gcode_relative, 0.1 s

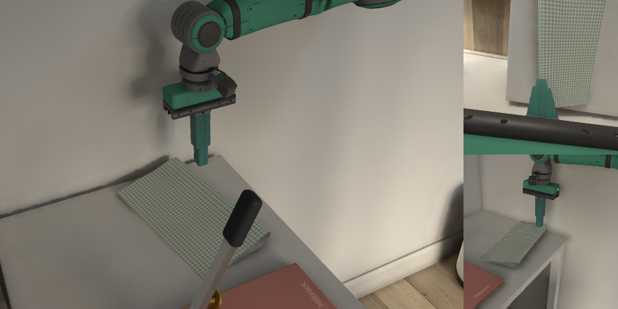R 473 526 832, 4 0 -100, -2 100 0, 0. Camera -364 894 1432, 74 -39 -55, -47 -88 -1

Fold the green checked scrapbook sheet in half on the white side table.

G91 G1 X12.5 Y0.9 Z-6.7 A0.0 B0.0 C0.0 S0.7
